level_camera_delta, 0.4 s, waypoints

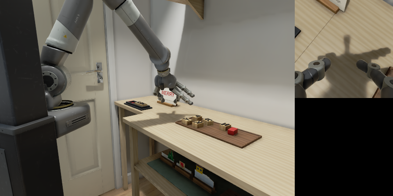R 116 216 982, 20 87 46, 92 -2 -38, 50, tips 0 -38 176, 30 124 157, 0 35 178, -30 125 157. Base. Camera 306, 0 20 98, 100 2 0

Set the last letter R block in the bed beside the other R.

R578501418483548511500t500500500i500500500m500500500r500499500 B500500500
